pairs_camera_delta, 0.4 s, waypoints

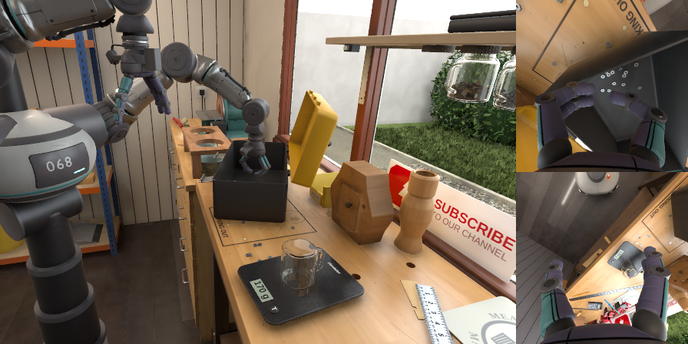R -186 -96 511, -3 93 37, 46 -31 83, 83, tips 0 -50 96, 8 49 97, -8 49 97. L -10 7 857, -3 93 37, -85 -22 49, 13, tips 0 13 84, 8 -12 84, -8 -12 84. Camera 462, 3 -93 -37

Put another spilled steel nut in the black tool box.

R: position x=+0 y=+0 z=+0 | L: position x=+3 y=+46 z=-97 rotation rx=-0.8 ry=+19.4 rz=+7.4 grip=-1 thumb thumb_x=+0 thumb_y=+0 thumb_z=+0 index index_x=+0 index_y=+0 index_z=+0 middle middle_x=+0 middle_y=+0 middle_z=+0
